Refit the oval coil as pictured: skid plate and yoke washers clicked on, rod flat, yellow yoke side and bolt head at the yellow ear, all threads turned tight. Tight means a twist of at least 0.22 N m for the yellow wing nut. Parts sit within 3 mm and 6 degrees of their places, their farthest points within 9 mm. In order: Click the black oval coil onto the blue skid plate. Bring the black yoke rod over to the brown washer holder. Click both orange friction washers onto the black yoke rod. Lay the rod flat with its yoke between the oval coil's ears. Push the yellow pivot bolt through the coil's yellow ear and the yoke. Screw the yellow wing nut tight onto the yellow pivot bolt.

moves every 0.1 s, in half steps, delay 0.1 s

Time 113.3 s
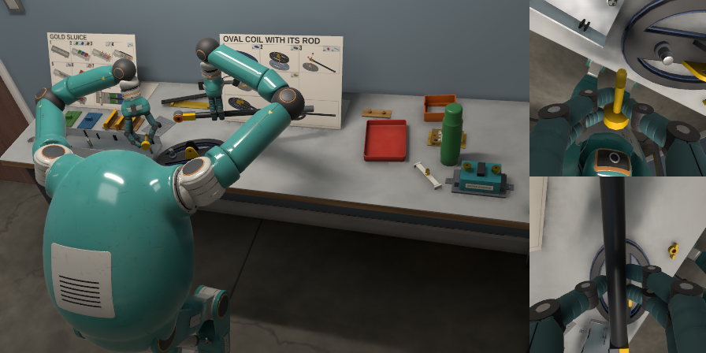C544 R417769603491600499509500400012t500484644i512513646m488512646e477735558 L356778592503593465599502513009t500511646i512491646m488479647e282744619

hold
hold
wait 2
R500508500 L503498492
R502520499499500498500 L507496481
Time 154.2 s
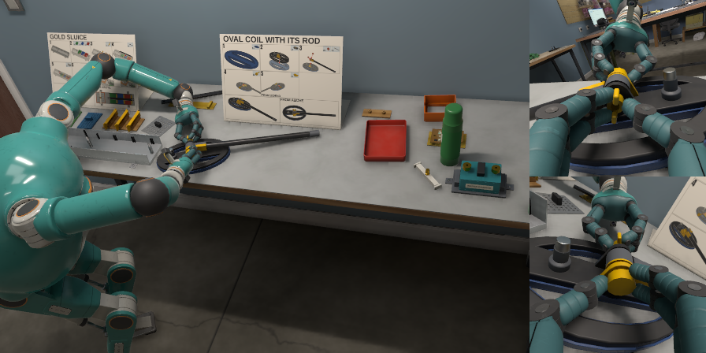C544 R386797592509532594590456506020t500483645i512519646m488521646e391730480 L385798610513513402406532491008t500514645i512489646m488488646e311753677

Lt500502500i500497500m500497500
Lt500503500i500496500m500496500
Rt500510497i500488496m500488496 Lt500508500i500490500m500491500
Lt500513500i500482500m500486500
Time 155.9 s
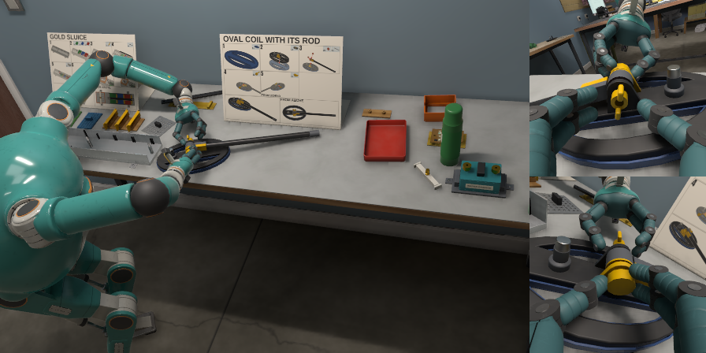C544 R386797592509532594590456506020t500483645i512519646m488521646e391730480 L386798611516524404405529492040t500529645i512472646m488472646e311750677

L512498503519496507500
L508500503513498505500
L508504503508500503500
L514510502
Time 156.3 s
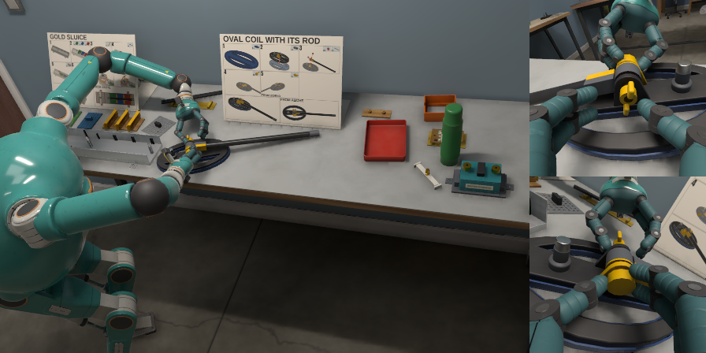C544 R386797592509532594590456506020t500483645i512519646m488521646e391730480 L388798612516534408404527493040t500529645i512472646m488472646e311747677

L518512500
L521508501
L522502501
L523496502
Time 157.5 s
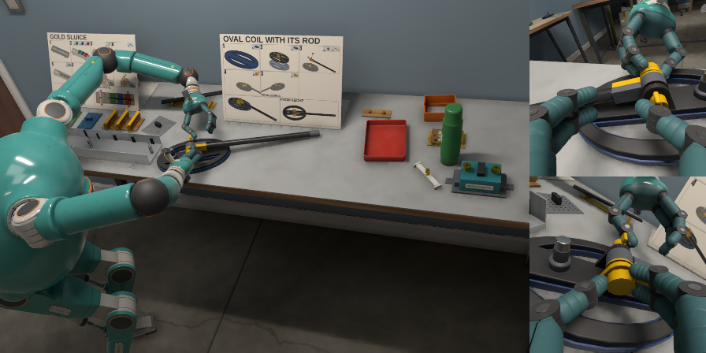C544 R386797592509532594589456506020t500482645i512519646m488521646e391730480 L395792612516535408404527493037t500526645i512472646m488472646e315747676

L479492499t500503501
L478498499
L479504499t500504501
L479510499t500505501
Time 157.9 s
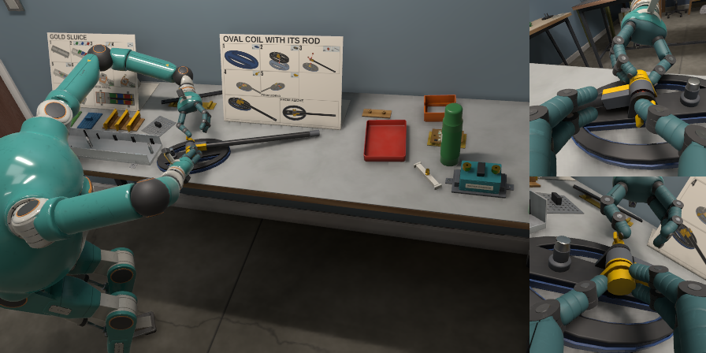C544 R386797592509532594589456506020t500483645i512519646m488521646e391730480 L391791612516534407404527493037t500526645i512472646m488472646e311744677

L482516500
L487520501t500505501
L494524501t500504501
L500524500
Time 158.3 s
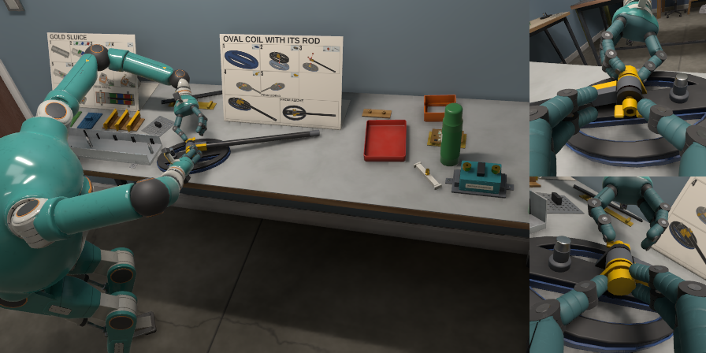C544 R386797592509532594590456506020t500483645i512519646m488521646e391730480 L387794611516534407404526493040t500529646i512472646m488472646e309745678

L504524500e510504498
L511522499
L513516500
hold
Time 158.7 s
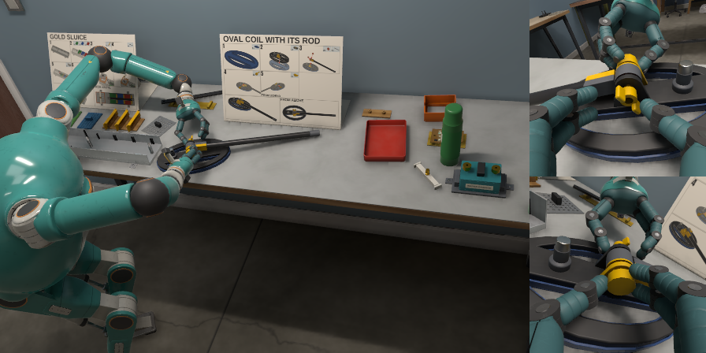C544 R386797592509532594590456506020t500483645i512519646m488521646e391730480 L389799611516534407404526493043t500532646i512472646m488472646e312747677

hold
Lt500499499
Lt500498499
L507502501t500497499
L519506502
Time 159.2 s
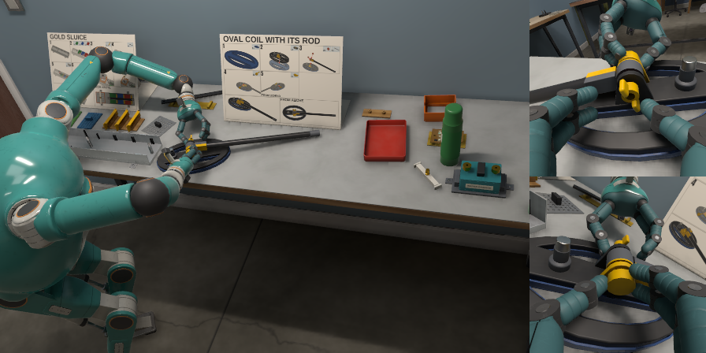C544 R386797592509532594590456506020t500483645i512519646m488521646e391730480 L389799611516534407404526493043t500532646i512472646m488472646e313747677

L526506503
L526500503t500496499
L523494502502500499500
L522488501
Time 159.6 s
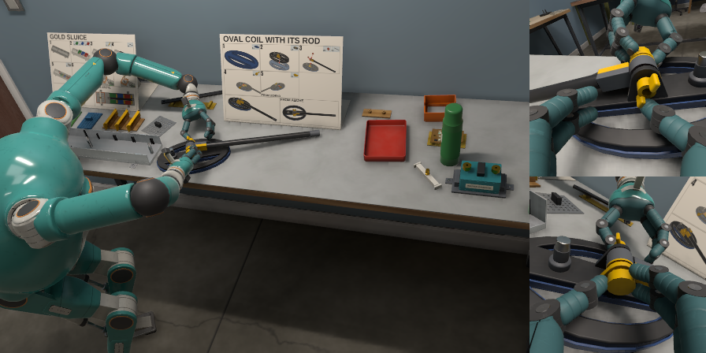C544 R386797592509532594590456506020t500483645i512519646m488521646e391730480 L394799612516535408404527494042t500531645i512472646m488472646e316749675

L518482500t500495500
L512478501
L504476500
L497476499
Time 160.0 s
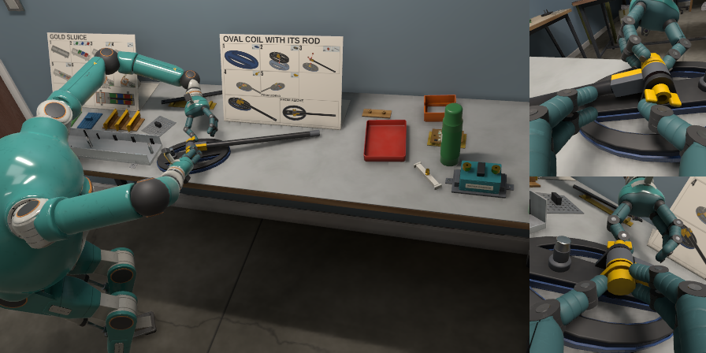C544 R386797592509532594590456506020t500483645i512519646m488521646e391730480 L397795612516535408404527493039t500528646i512472646m488472646e317747675

L490480498
L486484498
L481488498t500501500
L477494498t500503500
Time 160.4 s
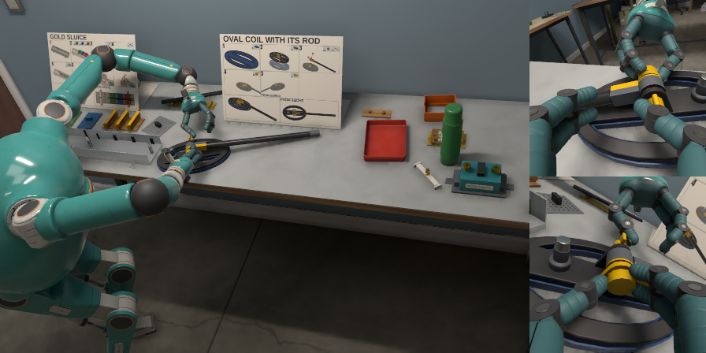C544 R386797592509532594590456506020t500483645i512519646m488521646e391730480 L394791612516535408404527494036t500525645i512472646m488472646e314745676

L477502498
L478508499t500505500
L480516500
L485520501t500506501
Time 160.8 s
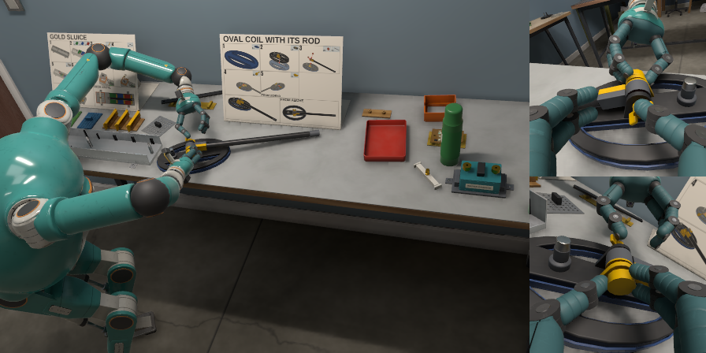C544 R386797592509532594589456506020t500483645i512519646m488521646e391730480 L389792611516535408404527493038t500526645i512472646m488472646e311744677

L492522502
L498526501t500505501
L504526500
L511522499t500503501
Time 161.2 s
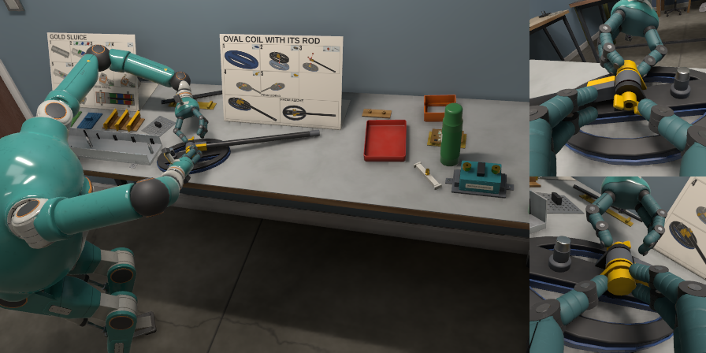C544 R386797592509532594590456506020t500483645i512519646m488521646e391730480 L388797611516535408404527494042t500531645i512472646m488472646e311746677

L513516500
hold
L503504501t500499500
Lt500498500
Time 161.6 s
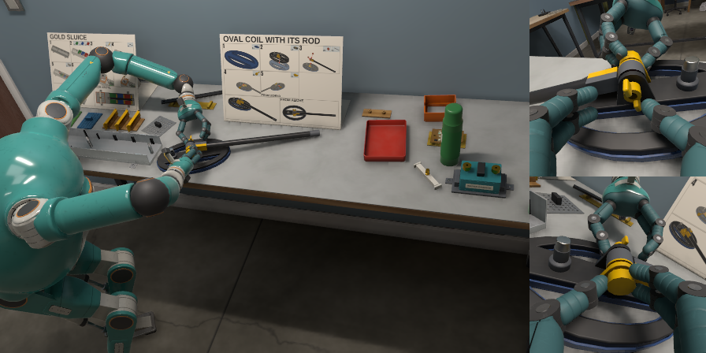C544 R386797592509532594590456506020t500483645i512519646m488521646e391730480 L389799611516535408404527494044t500533646i512472646m488472646e312747677

Lt500497500
Lt500497500
L504500500t500496499
L512504501
L520506500t500496499
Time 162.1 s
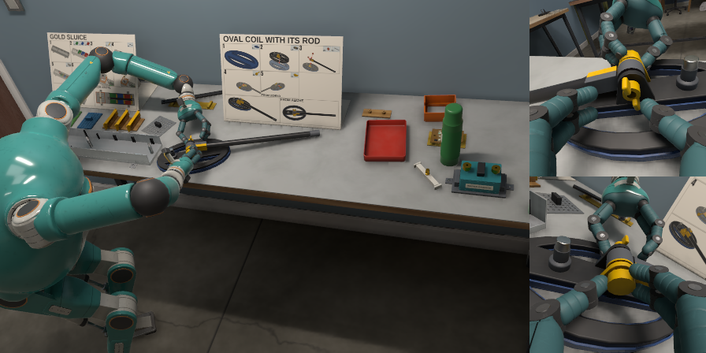C544 R386797592509532594590456506020t500483645i512519646m488521646e391730480 L390799611516535408404527494042t500531646i512472646m488472646e313748677

L524502500
L523496502
L521490501t500496499
L521486501
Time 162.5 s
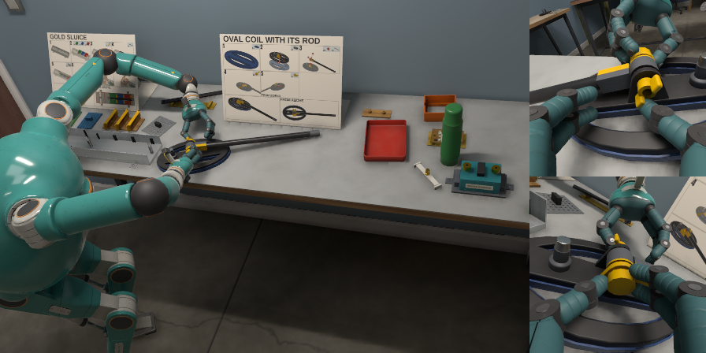C544 R386797592509532594590456506020t500483645i512519646m488521646e391730480 L394799611516535408404526494041t500530646i512472646m488472646e317749675

L516482501
L509478500
L502476499t500497500
L494476496
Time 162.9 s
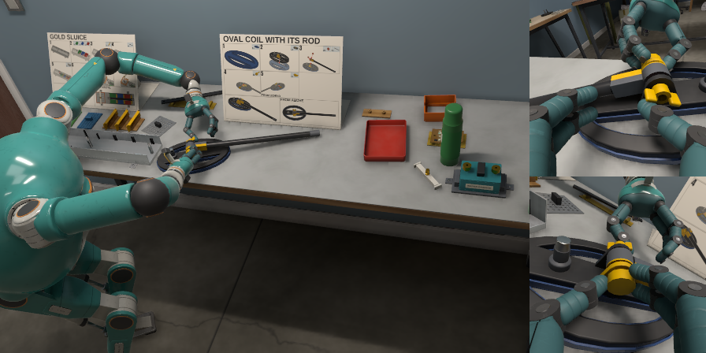C544 R386797592509532594590456506020t500483645i512519646m488521646e391730480 L397795611516535408404527494039t500528645i512472646m488472646e317747675

L486480498
L481486498
L479492499t500502500
L478498499t500503500
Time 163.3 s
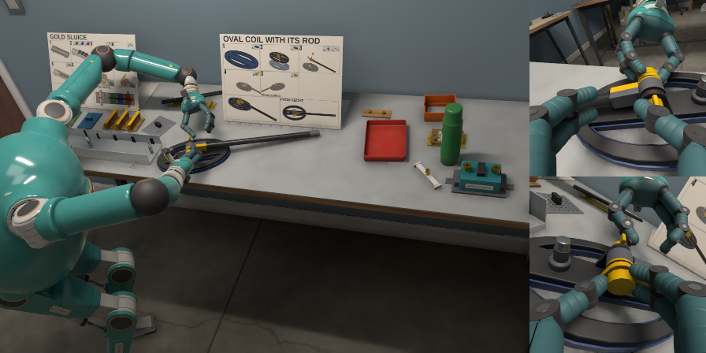C544 R386797592509532594590456506020t500483645i512519646m488521646e391730480 L394791611516535408404527494036t500525645i512472646m488472646e314745676

L478506499t500504501
L479512499t500505501
L482518500t500506501
L487522501t500506501
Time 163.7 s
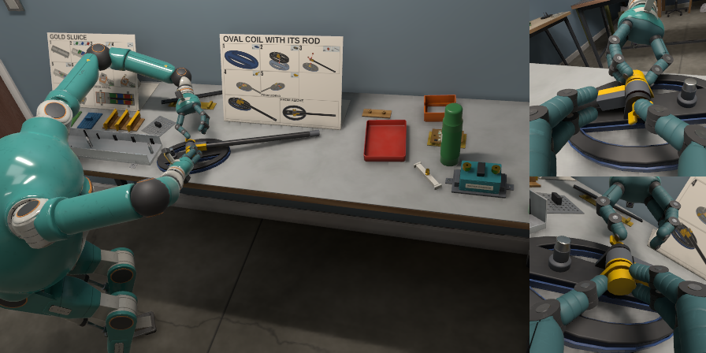C544 R386797592509532594589456506020t500483645i512519646m488521646e391730480 L389792610516535408404527493038t500526645i512472646m488472646e310744677

L494524501
L502526499t500504501
L509524500
L512522501
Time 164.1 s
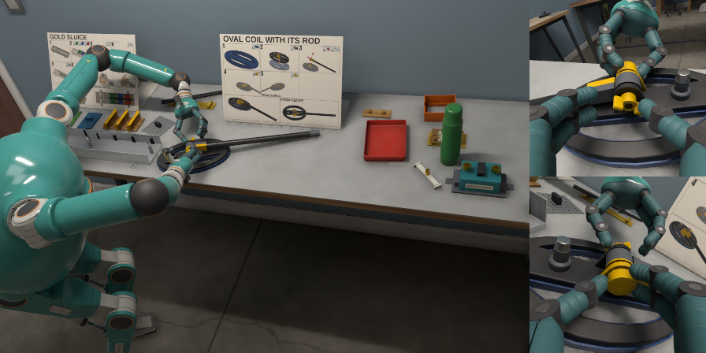C544 R386797592509532594590456506020t500483645i512519646m488521646e391730480 L388797610516535408404527494042t500531646i512472646m488472646e311746677

L510514502t500501500
Lt500499500
hold
Lt500497499
Lt500497499
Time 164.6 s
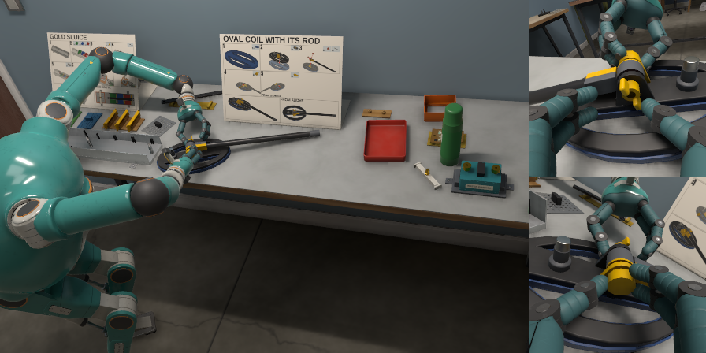C544 R386797592509532594590456506020t500483645i512519646m488521646e391730480 L389799611516535408404527494044t500533646i512472646m488472646e312747677

Lt500496499
L507502501
L516504501t500495499
L522504501
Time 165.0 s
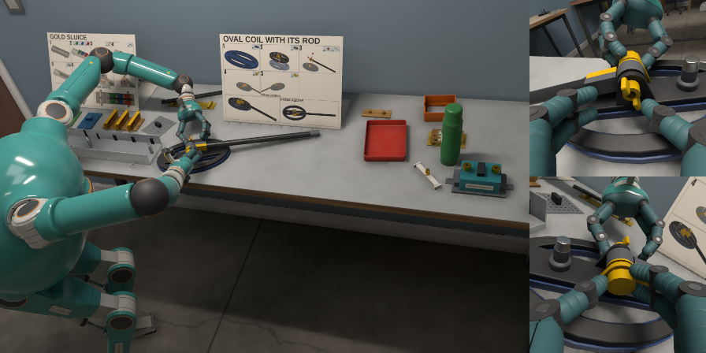C544 R386797592509532594590456506020t500483645i512519646m488521646e391730480 L390799611516535408404527494043t500532646i512472646m488472646e313748676

L525502502t500495499
L523496502t500495499
L521490501
L518486500t500496500
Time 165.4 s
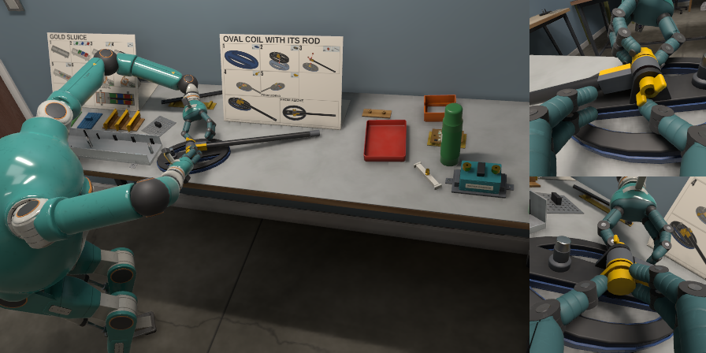C544 R386797592509532594590456506020t500483645i512519646m488521646e391730480 L395799611516535408404527494041t500530645i512472646m488472646e317749675

L513482499t500496500
L506478499t500497500
L502478499
L499482498
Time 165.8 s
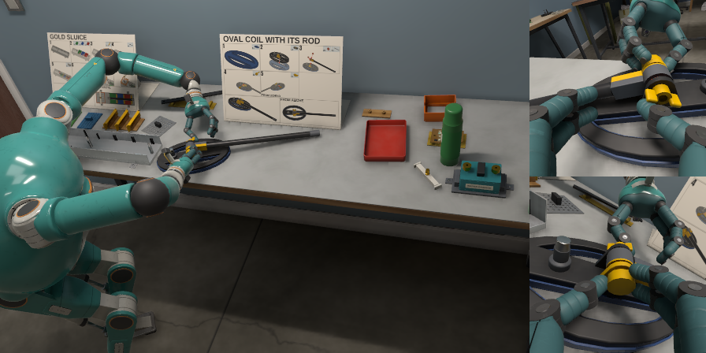C544 R386797592509532594590456506020t500483645i512519646m488521646e391730480 L397795611516535408404527494038t500527645i512472646m488472646e317748675

Lt500501500
hold
Lt500503500
hold
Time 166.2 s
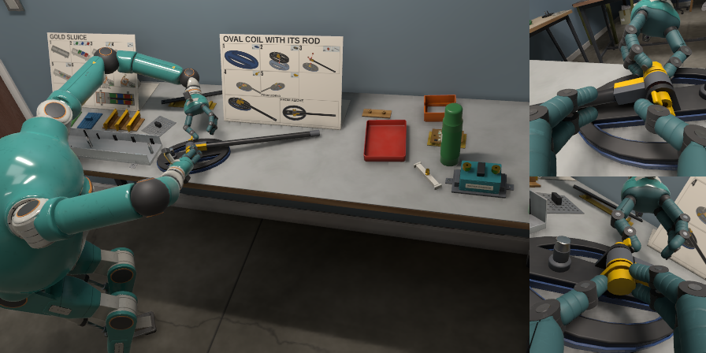C544 R386797592509532594590456506020t500483645i512519646m488521646e391730480 L397794611516535408404527494037t500526645i512472646m488472646e317747675

Rt500517493i500481493m500481493 L497498504t500504500
Rt500526487i500474489m500474490 L497500512t500504501
Rt500527486m500474489 L493502519499500507500t500501500
Ri500473488 L488506521496500515500t500492498i500506499m500506499
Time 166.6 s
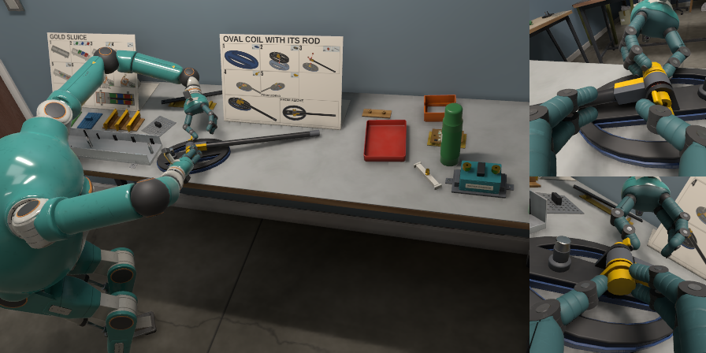C544 R386797592509532594590456506020t500483645i512519646m488521646e391730480 L396793612516535408404526494039t500528645i512472646m488472646e317747675

Rm500474489 L483508517493502523500t500480494i500515497m500514497e505494497
L479510508490502531500t500471488i500522493m500522493e507498497
L478510499490502536500t500505502i500499501m500499501
L475514498491502537500
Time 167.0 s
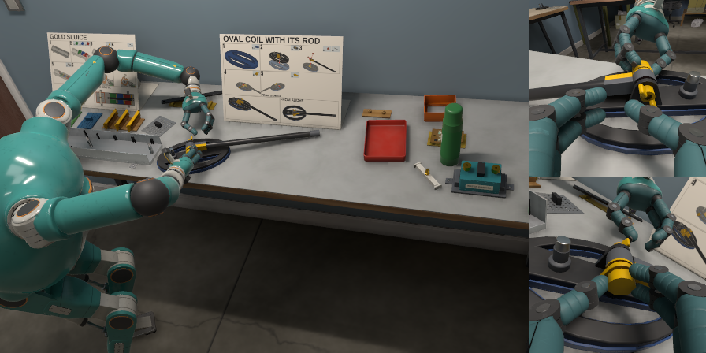C544 R386797592509532594590456506019t500483645i512519646m488521646e391730480 L392794615508532406400507494002t500506638i512488642m488487642e318747675

L475512498490502536500t500518507
L475510498490502536500
L481510493492500530500t500502501m500499501
L488508484496500520500
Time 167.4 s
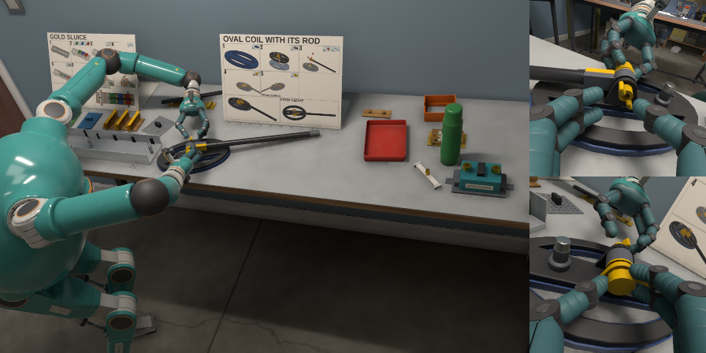C544 R386797592509532594590456506019t500483645i512519646m488521646e391730480 L386797614499527404402480495031t500524645i512477646m488477646e319749675

L493504477498500510500
L500500476
L501500484
hold
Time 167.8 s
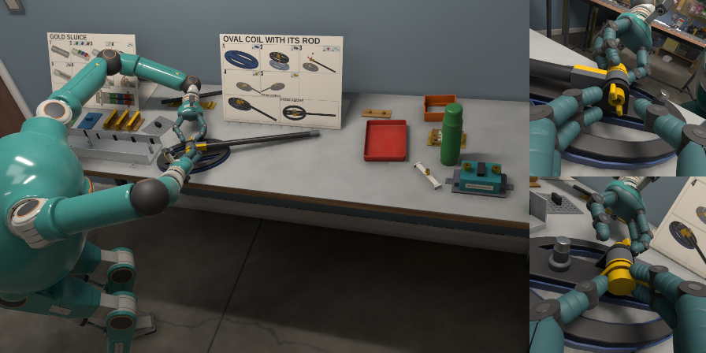C544 R386797592509532594590456506019t500483645i512519646m488521646e391730480 L385797610498525403404473495031t500525646i512477646m488477647e319749674

L502502499
Lt500496500i500504500m500505500
Lt500495500
Lt500495500i500505500m500505500
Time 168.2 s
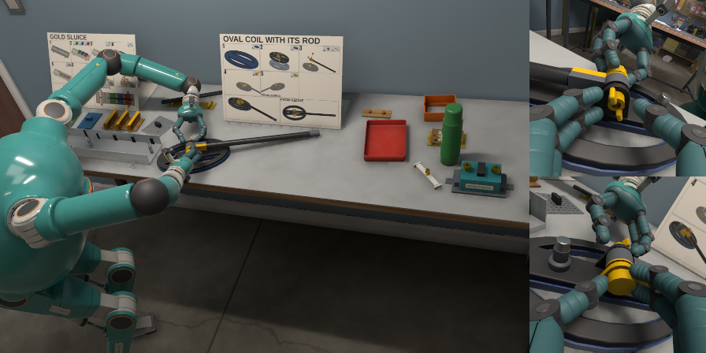C544 R386797592509532594590456506019t500483645i512519646m488521646e391730480 L385797609498525403404474495025t500522646i512479646m488480647e319749674

L502500499t500495500i500505500m500505500
Lt500495500i500505500m500505500
Lt500495500i500505500m500505500
Lt500495500i500505500m500506500
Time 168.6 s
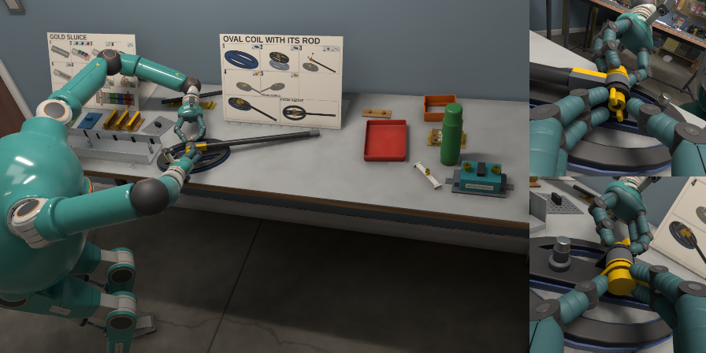C544 R386797592509532594590456506019t500483645i512519646m488521646e391730480 L385797609498525403404474495015t500516646i512483647m488485647e319749674

Lt500499500i500506500m500506500
Lm500506500
L499500498498502501500i500507499m500501499
Lt500500499i500508498m500500499
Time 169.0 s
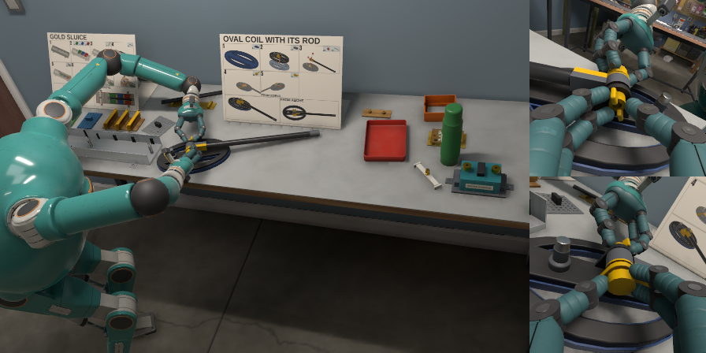C544 R386797592509532594590456506019t500483645i512519646m488521646e391730480 L385797609498525403404473495012t500516646i512484648m488490647e319749674

hold
Li500509499
hold
hold
L498502496i500508498
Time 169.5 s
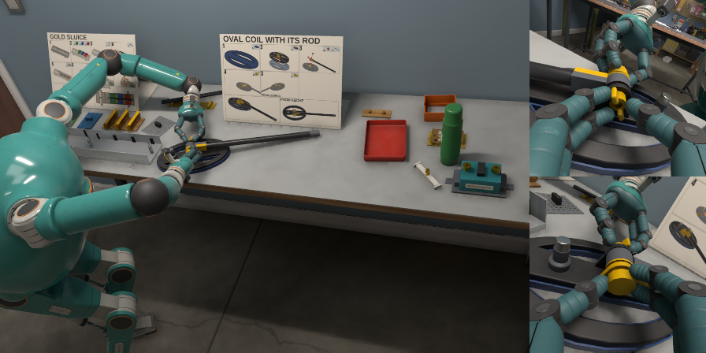C544 R386797592509532594590456506019t500483645i512519646m488521646e391730480 L386797610498525403404473495012t500517645i512486649m488489646e319749674

Lt500489496i500514494m500508497
Lt500478489i500523489m500517492
Lt500471483i500529484m500522488
R500512500 Lm500518490
R500508500t500525488m500473488 L499500494t500479488i500526486m500518490
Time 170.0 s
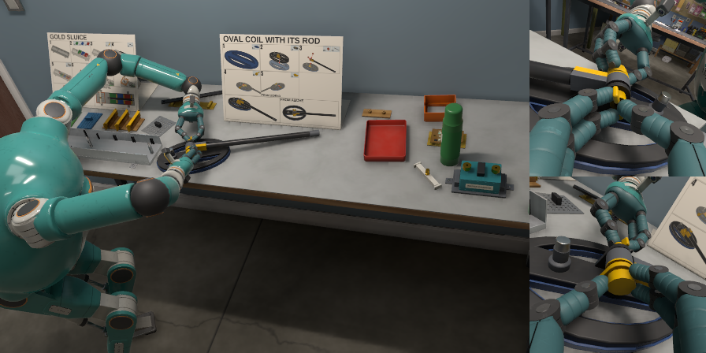C544 R386797592509532594590456506019t500484644i512519646m488521646e391730480 L385797610497525403404473496000t500508641i512490647m488495644e320749674

R500506500
R500504500497500504500 L499500494501500497500
R500504500498500514500 L499500494501500488500
R501502502497500526500 L499500494501500478500
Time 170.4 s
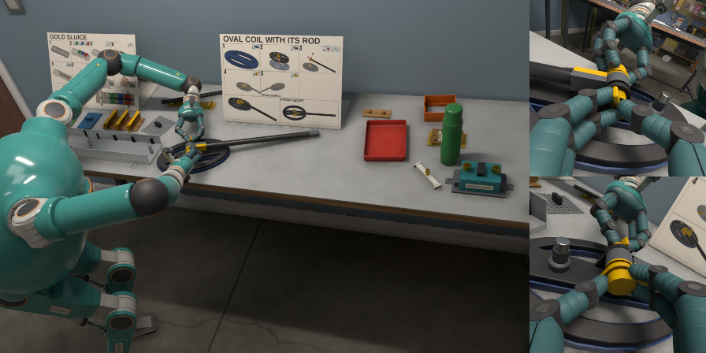C544 R386797591508533594591460507019t500483645i512518646m488521646e391731479 L385797609498525403403477496000t500508641i512490647m488495644e319749674

R501504502497500530500 L499500494501500473500
R501504502497500532500 L497500495501500473500
R501504502497500532500 L498500496503500472500
R501506502497500532500 L498500496503500472500
